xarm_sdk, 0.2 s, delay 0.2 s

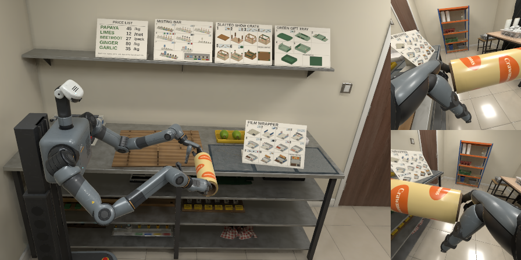R 724 -122 163, 16 50 -85, 99 -12 12, 67, tips 17 -13 122, 28 97 125, 6 44 75, -13 40 67. L 719 166 163, 14 -51 -85, -99 -11 -9, 72, tips 17 13 122, 29 -107 123, 6 -44 75, -13 -40 67. Base. Camera 546 -1421 1131, 9 90 -43, 100 -7 6
right.set_servo_cartesian([724.2, -121.8, 162.8, 172.0, -31.0, 87.3])
right.set_gripper_position(593)
right.move_thumb(16.7, -12.8, 121.9)
right.move_index(28.2, 97.4, 125.5)
right.move_middle(5.6, 43.9, 75.3)
right.move_ring(-13.1, 40.4, 66.7)
left.set_servo_cartesian([719.5, 165.6, 163.0, -173.7, -31.2, -86.8])
left.set_gripper_position(642)
left.move_thumb(17.2, 13.4, 121.7)
left.move_index(29.2, -107.1, 123.0)
left.move_middle(5.6, -44.1, 75.4)
left.move_ring(-13.1, -40.0, 66.6)
base.move(0.0, 0.0, 0.0)

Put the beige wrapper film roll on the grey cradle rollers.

right.set_servo_cartesian([723.1, -119.6, 166.6, 171.3, -30.7, 88.2])
right.set_gripper_position(594)
right.move_thumb(16.7, -12.2, 121.7)
right.move_index(28.2, 96.7, 125.5)
right.move_middle(5.6, 43.9, 75.2)
right.move_ring(-13.0, 40.6, 66.6)
left.set_servo_cartesian([718.2, 163.2, 166.0, -173.0, -30.9, -87.6])
left.set_gripper_position(647)
left.move_thumb(17.3, 13.4, 121.9)
left.move_index(30.2, -111.7, 120.7)
left.move_middle(5.6, -44.1, 75.3)
left.move_ring(-13.2, -40.0, 66.7)
base.move(-12.4, 0.0, 0.0)
